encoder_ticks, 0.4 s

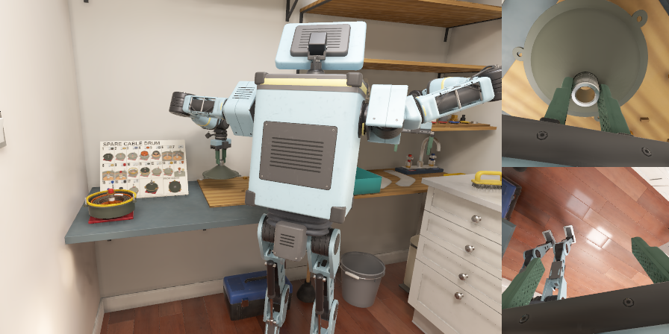R joints -20 115 29 126 108 -77 46, 326 -348 1117, 0 0 -100, 0 -100 0, 110. L joints 46 95 -58 105 88 -70 85, 304 559 959, 0 0 -100, 96 -28 0, 32. Torso joints 518. Base. Camera -1114 -288 1359, 88 41 -25, 43 -90 3
1826,3362,2377,3486,3281,1175,2575,110,2569,3125,1388,3240,3055,1247,3016,32,518,0,0,2048

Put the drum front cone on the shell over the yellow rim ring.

1826,3361,2377,3486,3281,1175,2574,110,2619,3350,1289,3403,3149,1321,2970,18,518,0,0,2048
